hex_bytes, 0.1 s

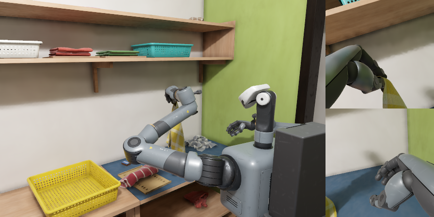R 417 444 1390, -78 62 -5, -20 -17 96, 34, tips 17 21 123, 26 72 124, 6 72 124, -15 72 121. L 57 213 1286, -5 66 74, 50 67 -56, 0, tips 16 -38 124, 24 -51 125, 6 -50 125, -13 -47 121. Base. Camera 663, 0 20 98, 100 2 0

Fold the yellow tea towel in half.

84C8157C0800800800A4F8008008008008008008008008008008008008227BC7C1800800800FFF800800800800800800800800800800800800800800800
